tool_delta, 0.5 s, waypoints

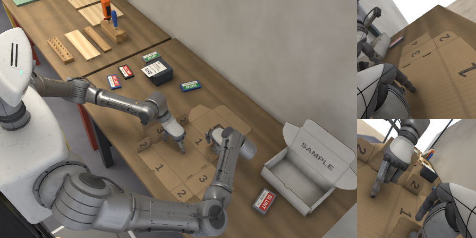R 174 1127 778, -13 97 22, -49 -26 83, 11, tips 16 31 122, 18 70 124, 7 47 80, -11 43 72. L 10 1160 797, 1 100 -1, -81 2 59, 64, tips 9 5 134, 16 -102 136, 7 -48 71, -11 -45 63. Base. Camera 1176, 2 77 64, 100 -3 0

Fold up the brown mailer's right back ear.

R503517533502500500499t500502500i500500500m500500501r500500501 L501502510501501500485t500492502i500503501m500499499r500499498 B500500500
